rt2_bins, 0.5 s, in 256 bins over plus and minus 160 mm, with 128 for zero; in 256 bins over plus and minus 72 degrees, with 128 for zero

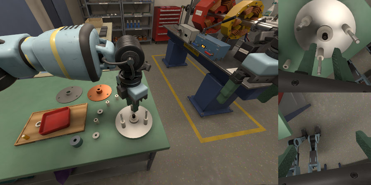R 376 -301 231, -1 0 -100, 0 -100 0, 110. L 442 15 126, 0 1 -100, -80 -59 0, 30. Base. Camera 189 -4 448, 71 -2 -70, -3 -100 0

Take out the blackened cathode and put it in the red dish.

0 128 128 128 128 128 128 0 128 126 107 128 128 128 185 128 128 128
